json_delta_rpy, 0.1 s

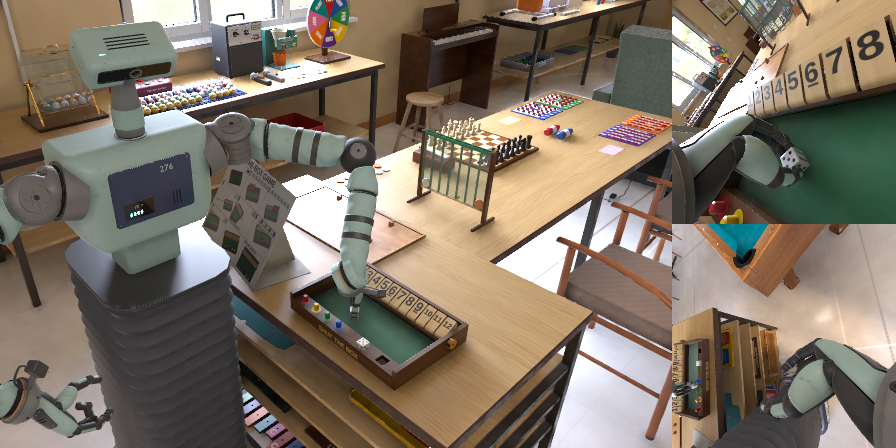R 420 -294 261, -33 91 -27, 53 -6 -85, 28, tips 13 11 104, 13 67 105, 5 37 62. L 334 379 35, 0 -1 -100, 69 -72 1, 22, tips 13 -21 104, 20 -55 106, 5 -55 106. Base. Camera 1163 -469 973, -63 59 -50, 68 73 1

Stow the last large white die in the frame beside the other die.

{"left": {"grip": 0.07, "thumb": {"thumb_x": 1.0, "thumb_y": -3.9, "thumb_z": -0.1}, "index": {"index_x": 0.0, "index_y": 2.1, "index_z": 0.0}, "middle": {"middle_x": 0.0, "middle_y": 2.0, "middle_z": -0.1}}}
